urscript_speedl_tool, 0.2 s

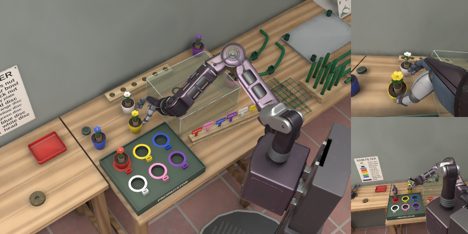R -86 1411 1073, -56 82 -14, -25 0 97, 63, tips 13 1 104, 20 77 105, 5 77 105, -9 34 56, -18 33 50. Base. Camera 1511, 2 80 60, 100 -3 0

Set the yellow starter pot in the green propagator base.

speedl(in_tool([-0.027, 0.002, 0.120, 0.02, -0.01, 0.01]), a=5)
rq_move(54)
set_thumb([0.000, 0.000, 0.000])
set_index([0.000, 0.000, 0.000])
set_middle([0.000, 0.000, 0.000])
set_ring([0.000, 0.000, 0.000])
set_little([0.000, 0.000, 0.000])
set_base([0.000, 0.000, 0.00])
